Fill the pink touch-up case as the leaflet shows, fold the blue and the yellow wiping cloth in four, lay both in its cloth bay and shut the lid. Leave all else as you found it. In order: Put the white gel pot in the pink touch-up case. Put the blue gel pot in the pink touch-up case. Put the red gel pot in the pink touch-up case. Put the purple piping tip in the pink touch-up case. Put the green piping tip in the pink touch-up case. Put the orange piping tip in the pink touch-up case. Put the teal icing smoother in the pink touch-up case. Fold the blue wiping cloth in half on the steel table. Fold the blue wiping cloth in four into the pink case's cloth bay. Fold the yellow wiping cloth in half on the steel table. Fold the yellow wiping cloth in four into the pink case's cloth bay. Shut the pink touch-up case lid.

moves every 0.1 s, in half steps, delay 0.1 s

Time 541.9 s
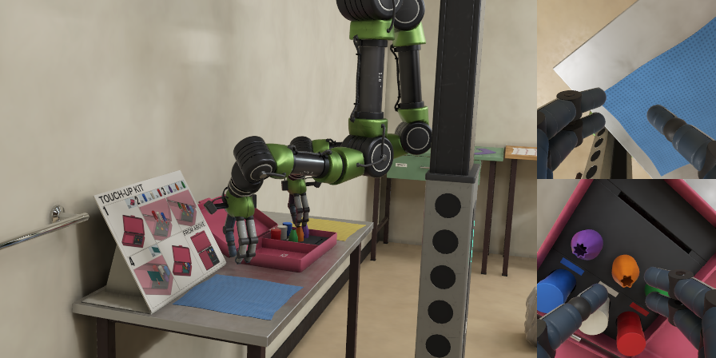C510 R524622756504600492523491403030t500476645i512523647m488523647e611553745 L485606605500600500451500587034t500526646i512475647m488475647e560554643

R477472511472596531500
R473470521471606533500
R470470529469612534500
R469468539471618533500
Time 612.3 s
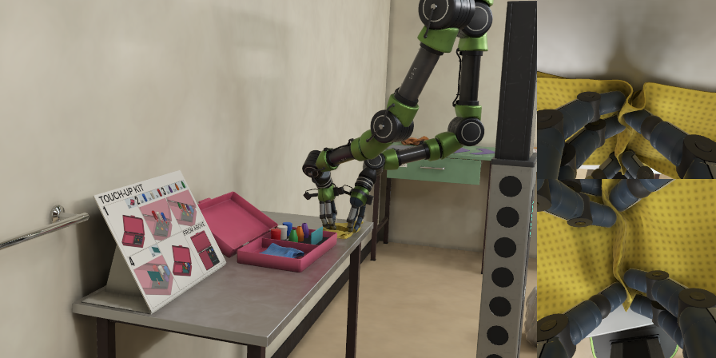C510 R575639804482598513545497589000t500492645i512506647m488509645e673554820 L557640812517598487542504591000t500506644i512491644m488493647e595545748

R503482498 L502478499
R503456498 L502452499
R502430499 L502426499
R503410498 L502410499
R504396499 L503396498
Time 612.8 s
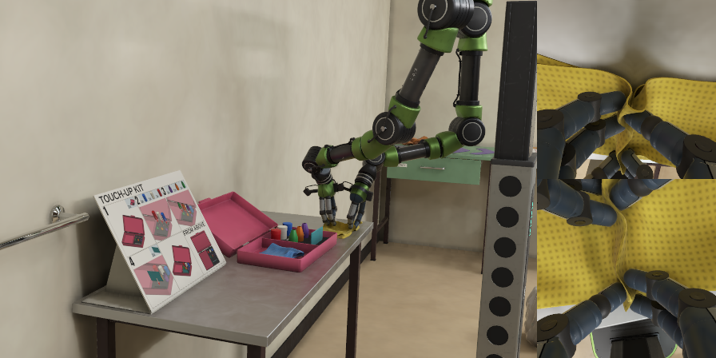C510 R574633804483598512545497589000t500492645i512506647m488509645e676554820 L557633812517598488542504591000t500506644i512491644m488493647e598547744

R504386499 L503386498
R503378500 L502378499
R502374499 L502374499
R502372499 L500372500
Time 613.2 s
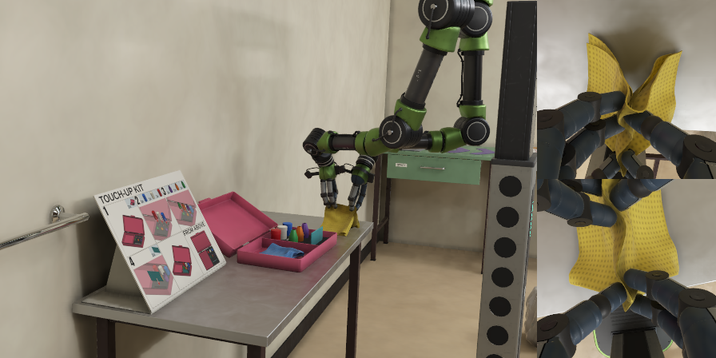C510 R575616804483598512545497589000t500493645i512506647m488508645e678554820 L558616811517598488542504591000t500506644i512491644m488493647e601549741

R502376499 L502374499
R503406498 L502406499
L503442498
R503476498
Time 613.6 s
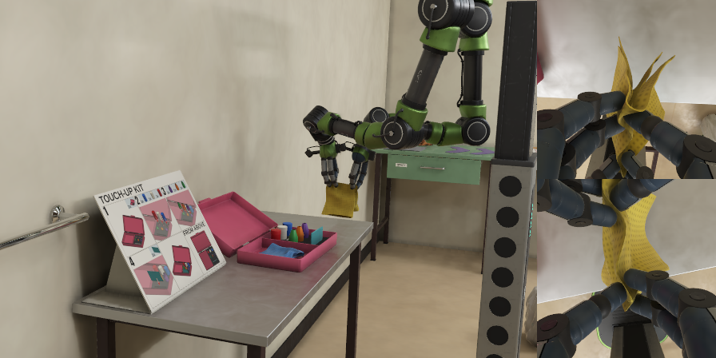C510 R575598804483598512545497589000t500493645i512506647m488508645e678554820 L558599812516598488542504591000t500506644i512491644m488493647e601549741

hold
hold
hold
hold
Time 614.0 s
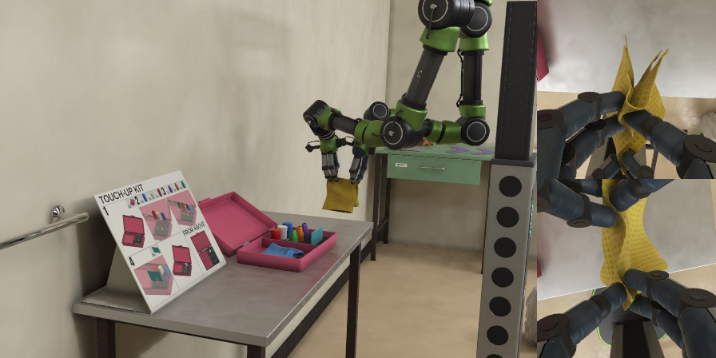C510 R575597804483598512545497589000t500493645i512506647m488508645e678554820 L558597811517598487542504591000t500506644i512491644m488493647e601549741

hold
hold
B501504500
B503511500
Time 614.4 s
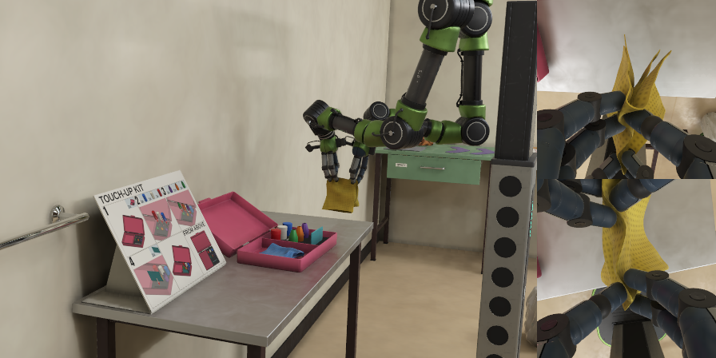C510 R575597804483598512545497589000t500493645i512506647m488508645e677554820 L558597811517598487542505591000t500506644i512491644m488493647e601549741

B505521500
B507531501
B509540501
B511548501
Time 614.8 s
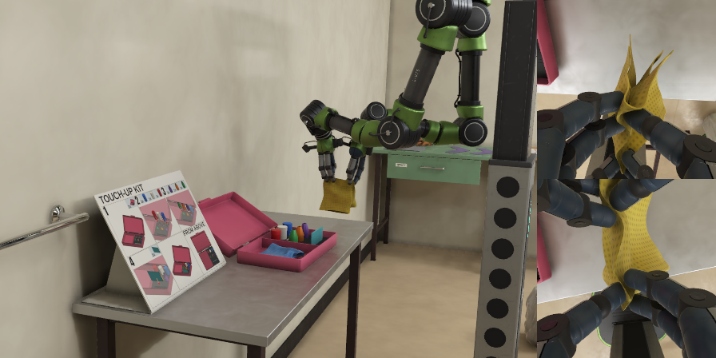C510 R569597796483598512545497589000t500493645i512506647m488508645e669554810 L552597804517598487542505591000t500506644i512491644m488493647e594549731

B512554501
B513559502
B515563502
B516567502
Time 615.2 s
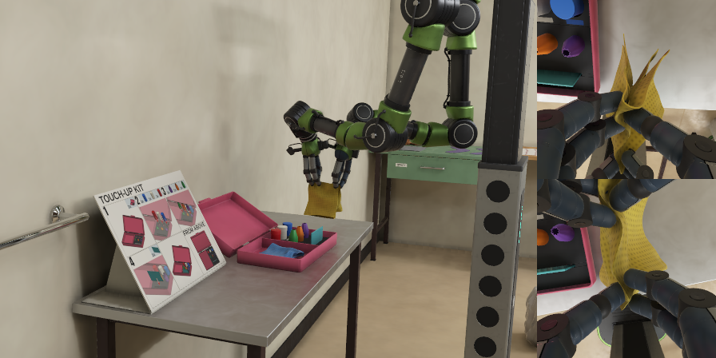C510 R554597776483598512545497589000t500493645i512506647m488508645e654554790 L537597784517598487542505591000t500506644i512491644m488493647e578549711

B516569501
B515569501
L499498496 B515567502
B515564502
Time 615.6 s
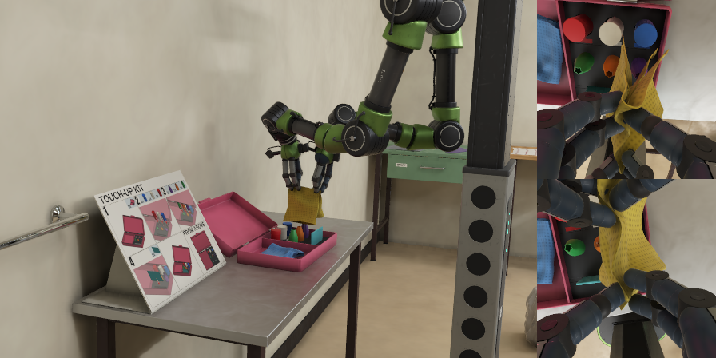C510 R536597753483598512544496590000t500493645i512506647m488508645e636554767 L518597760517598487541504591000t500506644i512491644m488493647e561549687

B514560501
B512554501
B511547501
B510540501
